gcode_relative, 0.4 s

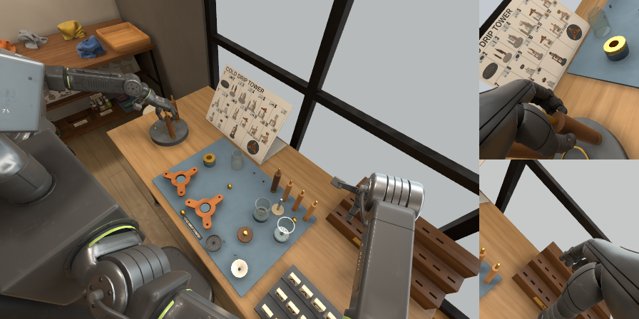R 519 -442 335, 0 0 -100, 100 0 0, 81, tips 13 -10 103, 18 89 104, 3 90 105, -11 90 102, -24 88 86. L 499 345 148, -2 2 -100, -83 56 3, 26, tips 13 -20 104, 20 -59 105, 6 -59 105, -8 -36 49, -18 -35 44. Base. Camera 126 -377 820, 48 39 -78, 65 -76 3

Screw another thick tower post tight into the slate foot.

T1 G91 G1 X0.4 Y-0.2 Z-0.3
T2 G91 G1 X0.6 Y-0.8 Z-0.2 A-0.2 B-0.2 C41.5 S28.6
T2 M100 (thumb) -0.2 0.9 0.2
T2 M100 (middle) 0.0 -0.4 -1.0
T2 M100 (ring) 0.1 1.4 2.2
T2 M100 (little) -0.1 2.0 3.2
